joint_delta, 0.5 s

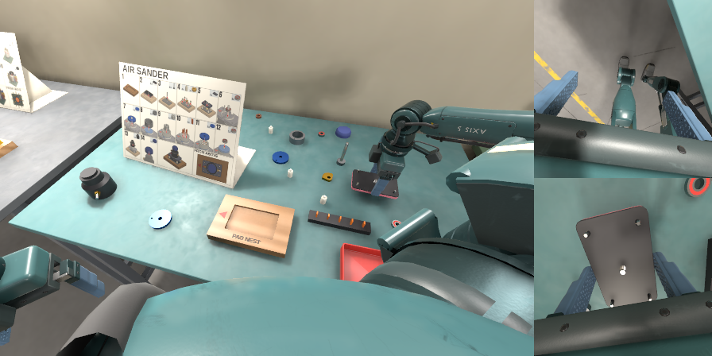R joints 95 99 -115 106 -98 70 -35, 301 -518 51, 0 -1 -100, -69 73 -1, 74. L joints 103 58 -107 135 -89 81 -104, 318 200 154, -1 0 -100, 0 -100 0, 110. Torso joints 458. Base. Head -30 48. Camera 97 -40 524, 58 -33 -74, -50 -87 0

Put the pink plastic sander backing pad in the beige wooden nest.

R473394535643470528743490
